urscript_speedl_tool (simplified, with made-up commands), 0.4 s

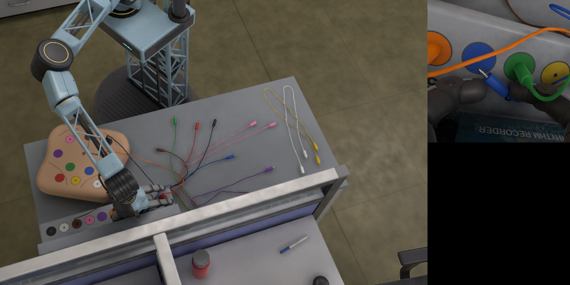R -173 1704 629, 8 100 4, 86 -9 51, 23, tips 0 -24 157, 30 125 157, 0 22 160, -30 124 157. Base. Camera 1811, 5 88 48, 100 -6 0

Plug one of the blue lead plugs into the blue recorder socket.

speedl(in_tool([0.000, 0.000, 0.000, 0.00, 0.00, 0.00]), a=5)
rq_move(235)
set_thumb([0.000, 0.007, -0.002])
set_index([0.000, 0.000, 0.000])
set_middle([0.000, -0.006, -0.001])
set_ring([0.000, 0.000, 0.000])
set_base([0.000, 0.000, 0.000])
